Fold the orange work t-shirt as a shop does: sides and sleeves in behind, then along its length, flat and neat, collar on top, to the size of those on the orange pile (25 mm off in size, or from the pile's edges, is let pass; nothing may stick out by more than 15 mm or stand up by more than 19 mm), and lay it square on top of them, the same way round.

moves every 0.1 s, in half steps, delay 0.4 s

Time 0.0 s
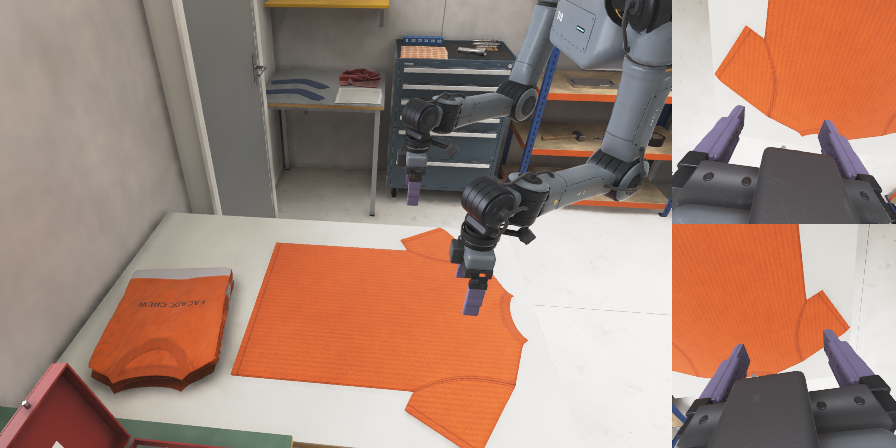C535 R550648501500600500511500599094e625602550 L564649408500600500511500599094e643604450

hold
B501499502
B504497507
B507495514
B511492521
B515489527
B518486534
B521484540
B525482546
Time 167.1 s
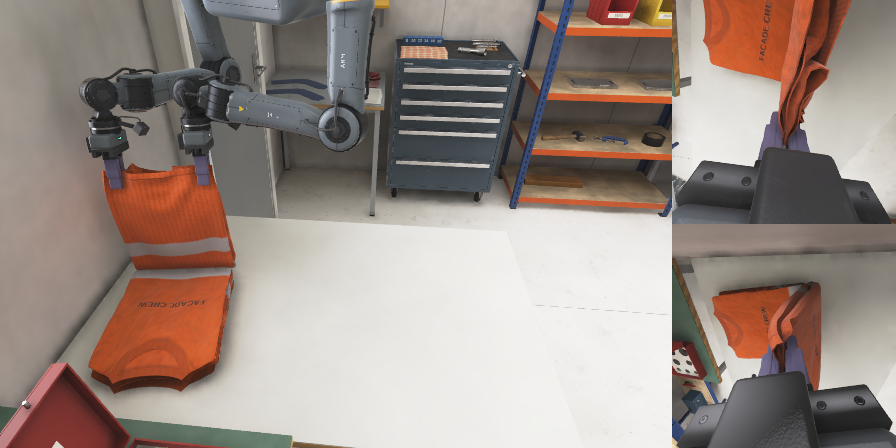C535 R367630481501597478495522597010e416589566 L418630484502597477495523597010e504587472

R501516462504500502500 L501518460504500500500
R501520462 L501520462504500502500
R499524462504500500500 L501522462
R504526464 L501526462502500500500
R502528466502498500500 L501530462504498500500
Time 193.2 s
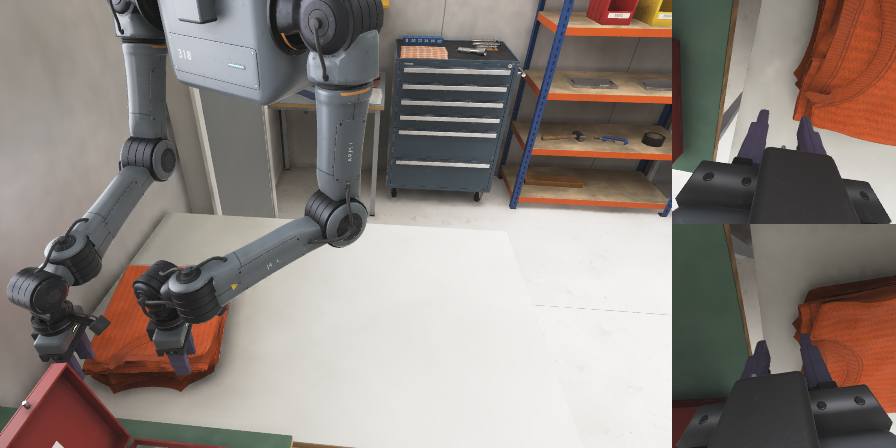C535 R370680389500600501495499600040e394606474 L422680392500600501495499600038e499610421

hold
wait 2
R500490506500500500506 L498490506500500500505
R501480512500500498517 L497480512500500500516
R499474520 L495474518
R498468524500500500528 L494468522500500500511
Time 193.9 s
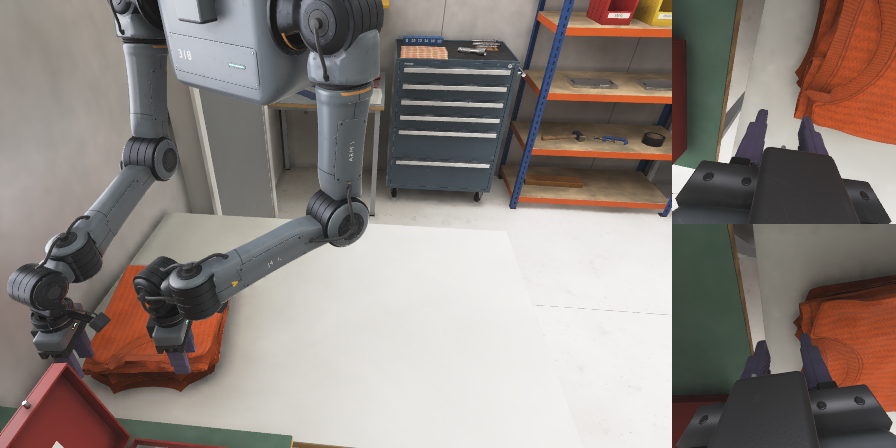C535 R370679389500600500495500600040e395607474 L422679392500600500495500600041e499610421

R496464530 L492464531
R496464536500500500514 L492462537500500500510
R497468542 L491468543
R497474548500500500508 L491474549500500500508
R496478554 L492478553
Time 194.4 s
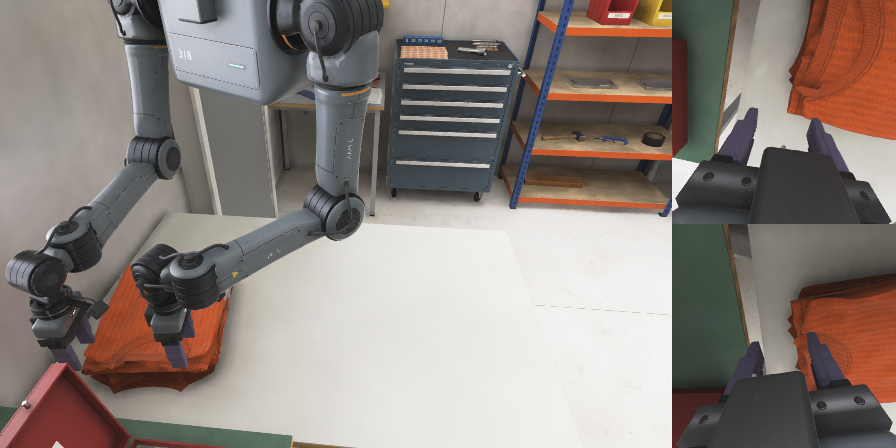C535 R370672394500600500495500600068e395608481 L421672396500600500495500600068e497611430

R496482556502500500505 L492480557500500498505
R496484556 L490484557
R494488555500500500503 L492488555500500500503
R496492552 L493492551
R495496546 L495496544
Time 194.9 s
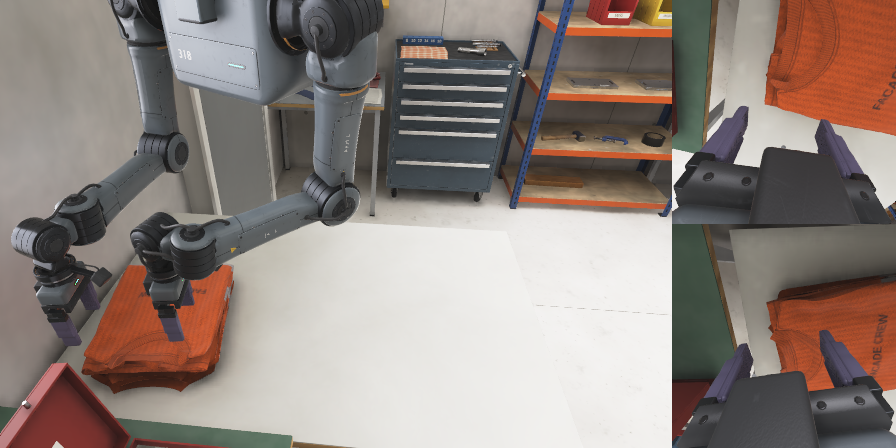C535 R369664407500600500495500600090e397610495 L418664409500600500496500600091e496610440

R494498534 L496498536
R498498524 L498498526
R499500514 L499498514
hold
hold
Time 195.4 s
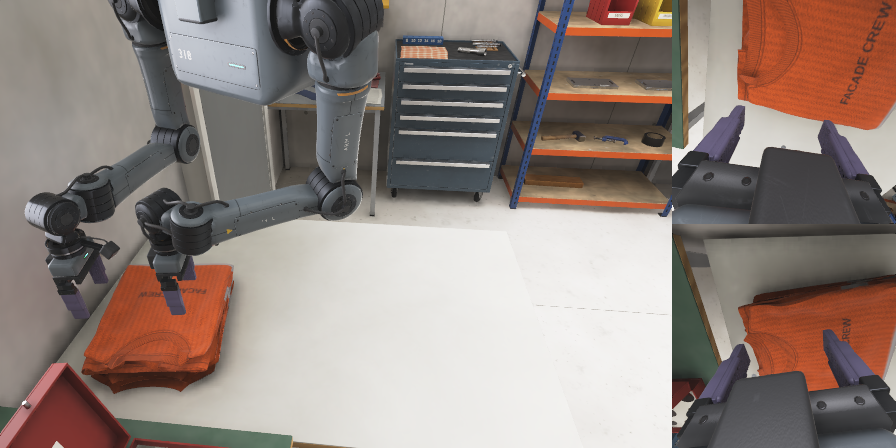C535 R368662421500600500495500600094e400610506 L416662423500600500495500600094e498610442

hold
R501500508 L499500510
R499500518 L499500520
R498500530 L498502530
R499500538 L498500536
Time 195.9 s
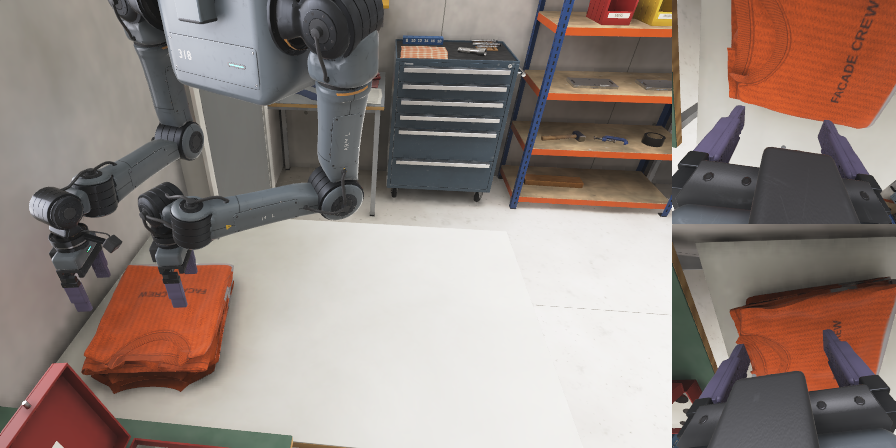C535 R367662424500600500495500600094e401610508 L416661426500600500495500600094e498610442

R499500540 L499500540
R499500540 L499500540
R498500532 L498500530
R498500524 L500500522
L501500512
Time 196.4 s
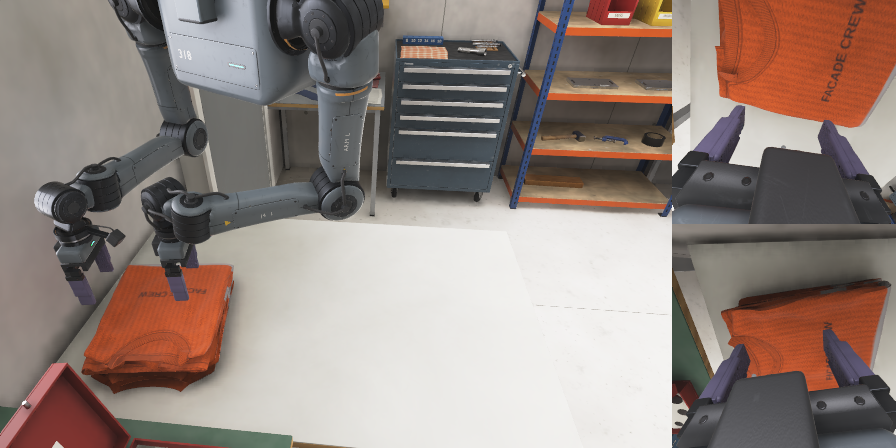C535 R367662431500600500495500600094e404609514 L416661433500600500496500600094e500610442

R500500504
hold
hold
R501502492 L501500492
R501502482498500500493 L503500482498500500493
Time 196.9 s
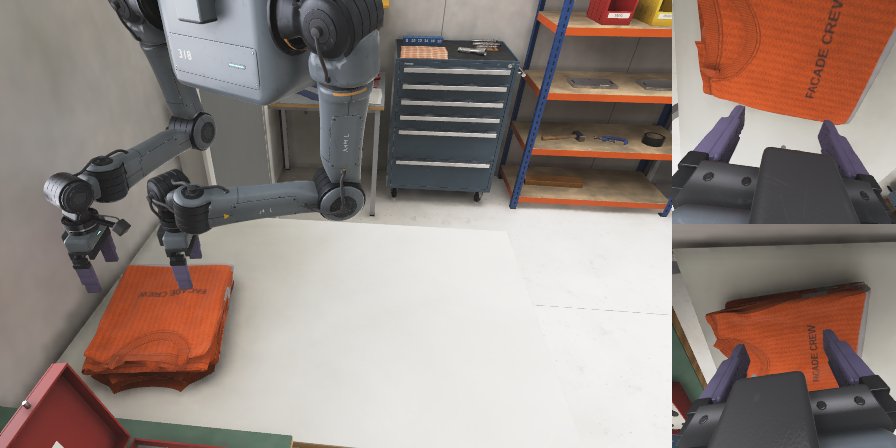C535 R367661437500600500495500600094e406608518 L416661440500600500495500600094e500610442

R500500474496500500500 L504502474496500500500
R502502470494500500488 L506502470494500500487
R504504464494500500500 L508504465494500498500
R503506460494500498489 L509506459492500499493
R501508456492500499500 L509508455492500501500e504502474
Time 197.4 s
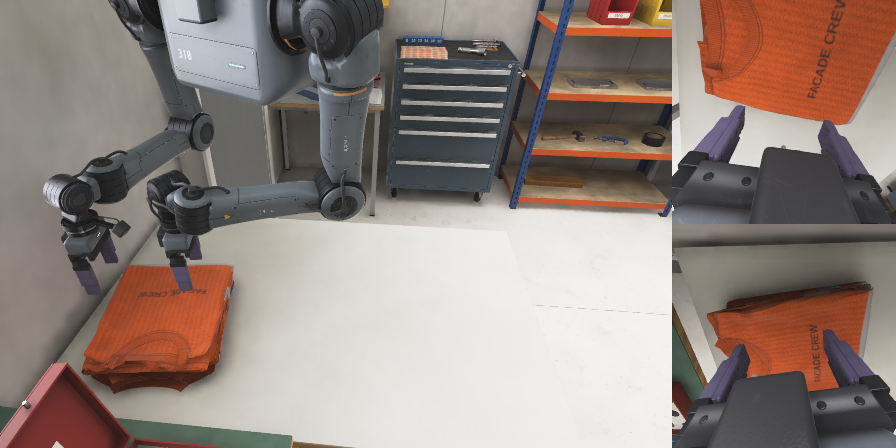C535 R367662435500600499495501600094e406609516 L416661437500600499495501600094e501610441

R503512454490500501494 L509512455492500501493
R505514454490500501500 L509516455492500499500
R503518454490500499494 L509518455490500499494
R503522456490500499500 L509522455488500501500
R503524458490500501495 L509526457490500501496
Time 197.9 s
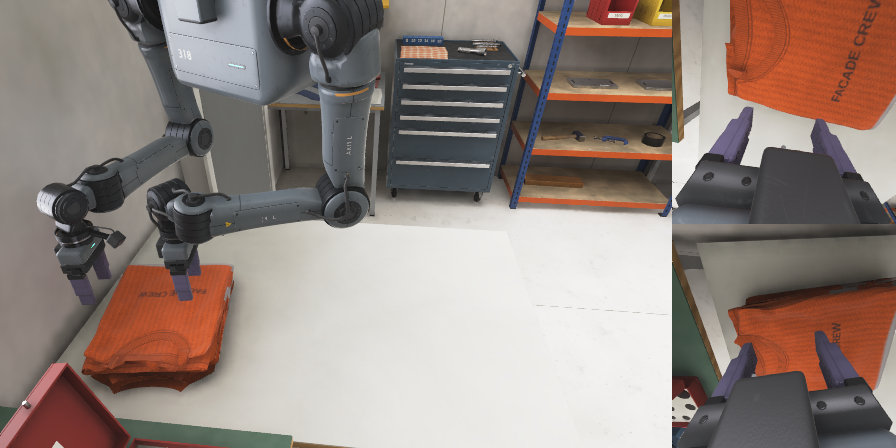C535 R367663424501600492495508600069e407610509 L418663426500600492495508600069e502610434

R501528462488500501500 L509528461490500499500
R502530466488500499497 L508530467490500499497
R502532470490500499500 L506532472490500501500
R500534474488500501500 L504534474490500501500
R501534482488500501500e515498489 L503534480490500499500
